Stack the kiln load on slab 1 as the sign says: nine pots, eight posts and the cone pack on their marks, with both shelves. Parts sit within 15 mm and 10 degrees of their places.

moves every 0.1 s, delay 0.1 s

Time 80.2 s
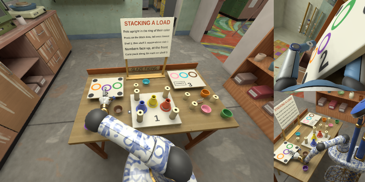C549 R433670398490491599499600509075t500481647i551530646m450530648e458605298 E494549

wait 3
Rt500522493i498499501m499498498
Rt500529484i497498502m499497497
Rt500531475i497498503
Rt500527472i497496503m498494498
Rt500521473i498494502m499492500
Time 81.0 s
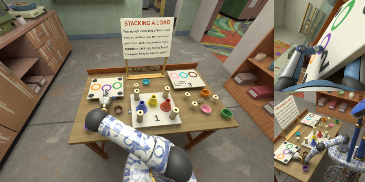C549 R433670398490491599499600509067t500507633i550531647m449531645e458605298 E494549

Rt500520471i499491500m500489501
Rt500520467i500488498m502485503
Ri503486497m501482504
R501499499t500519470i505484496m500481504
hold
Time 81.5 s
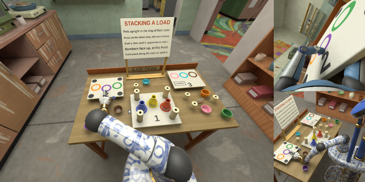C549 R433670398490490599499600510070t500510631i550532646m449532646e458606298 E494549

hold
hold
R500494500501501501500
R500488499504501501500
R500483498506500502500
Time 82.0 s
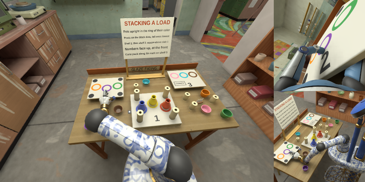C549 R434669397490490599499600510070t500509631i552531644m450532648e458605298 E494549

R501480498508500502500
R501476499507500501500
R501472499506500500500
R501464499
R501457499
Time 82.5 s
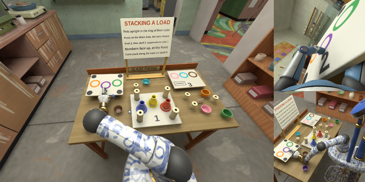C549 R434659397491481598497598519071t500510630i552532644m450532648e457601296 E494549

R501451497
R501451493
R502457482
R503465471
R504476461
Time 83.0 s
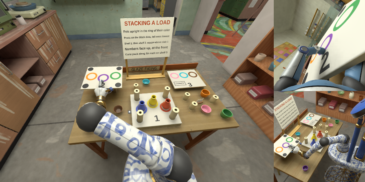C549 R434636393490480598497598520072t500511630i552533644m450533648e461582289 E494549

R505485457
R504491457
R504494461
R503496470
R502497478
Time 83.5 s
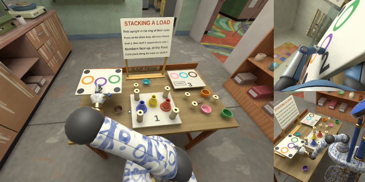C549 R436628372490480598498598520071t500510630i552533644m450533648e465570277 E494549

R501498486
R501498491
hold
R501498499502500501500
hold
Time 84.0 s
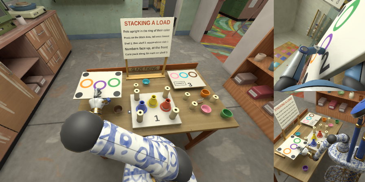C549 R437628365491480597498598520072t500511630i552533644m450533648e465568273 E494549

R500499500502500500500i498494504m500494497
Ri495490505m496493496
R500498500502500500500i497486505m493490496
Ri500480505m497483498 B499497500
R501498500502500500500t500517471i499479504m502480500 B497490500
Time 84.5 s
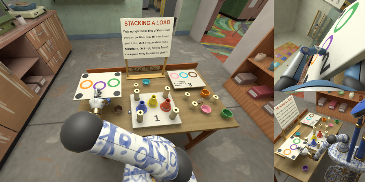C549 R437628365491479597497598521076t500513628i549536646m448537644e465569273 E494549

Ri497478503m506477503 B495482500
B492476500
B490470500
B489464500
B488458500
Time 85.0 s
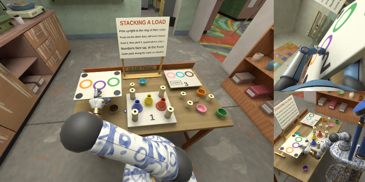C549 R437628365491478597498598522073t500512630i549535648m448535645e467569273 E494549

B486453499
B484449499
R501498499 B484447500
B483445500
B483443500
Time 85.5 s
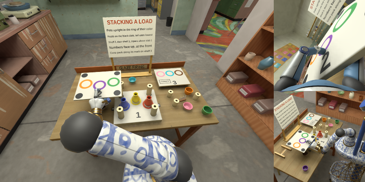C549 R437628365491478597497598522073t500512630i549535648m449535645e465569273 E494549

B483443500
B483444500
B483446500
B484449500
B486453500
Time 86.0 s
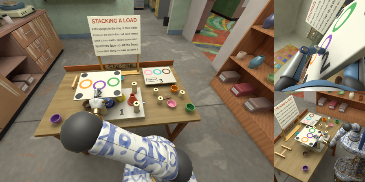C549 R437628365491478597498598522072t500511630i549534648m449534646e465569273 E494549

B487457499
B488462499
B490467500
B492474500
B494481500
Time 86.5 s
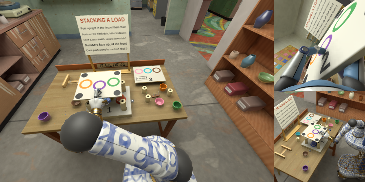C549 R437628365491478597497598522073t500511630i549534648m449534646e465569273 E494549

B496488500
hold
hold
hold
hold
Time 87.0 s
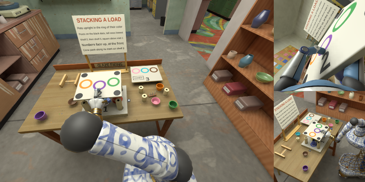C549 R437628365491478597498598522072t500511630i549534648m449534646e465569273 E494549

hold
hold
hold
R501504500500500500500
R501511500499501500500
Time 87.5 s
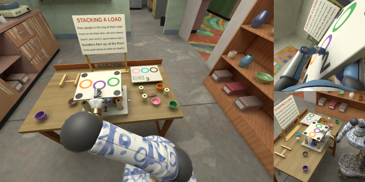C549 R437628365491479597498598521072t500511630i549534648m449534646e465569273 E494549

R501517500498501499500
R501519499497501499500
R501518499497500500500
R501515500499500500500
R501512500
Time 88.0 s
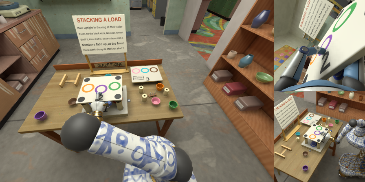C549 R437638365491484598499599516072t500511630i549534648m448534646e462573274 E494549

R501510500
R500507500
R500503500
hold
hold
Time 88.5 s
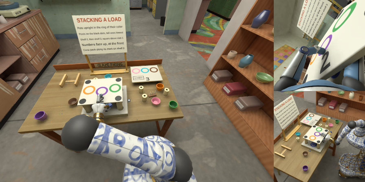C549 R437642365491484598499599516072t500511630i549534649m448534646e460577275 E494549

R501501500i502498500m501496501
R501504500t500513483i501499500m501498501
R500504500
R500503500
hold
hold
